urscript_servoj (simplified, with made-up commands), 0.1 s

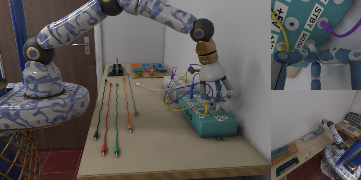R joints 6 53 -24 64 34 51 -36, 708 -185 946, 34 1 -94, 94 0 34, 8, tips 0 -5 134, 13 8 133, -14 8 132. Torso joints 540. Base. Camera 361 -862 1215, 8 95 -31, 100 -8 0
servoj([0.1048, 0.9213, -0.4191, 1.1174, 0.5855, 0.8816, -0.6333])
rq_move(240)
set_thumb([0.000, -0.005, 0.134])
set_index([0.013, 0.008, 0.133])
set_middle([-0.014, 0.008, 0.132])
set_torso([0.540])
set_base([0.000, 0.000, 0.0000])

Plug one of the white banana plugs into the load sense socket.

servoj([0.1065, 0.9294, -0.4168, 1.1123, 0.5870, 0.8778, -0.6333])
rq_move(255)
set_thumb([0.000, -0.001, 0.131])
set_index([0.008, 0.005, 0.130])
set_middle([-0.009, 0.005, 0.130])
set_base([0.000, 0.000, 0.0003])
